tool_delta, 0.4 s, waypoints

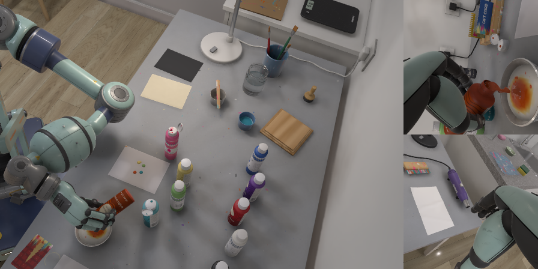R -462 685 155, 0 100 0, 35 0 -94, 96, tips 15 -12 123, 21 106 124, 4 106 125, -13 107 122. L -149 862 308, 66 71 25, -53 20 82, 35, tips 16 -20 124, 21 -70 125, 4 -70 125, -12 -65 121. Camera 1722, 9 83 54, 99 -11 0

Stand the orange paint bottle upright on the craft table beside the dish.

R500500500 L498499499496535494485t501483496i500511497m500504498r500502500
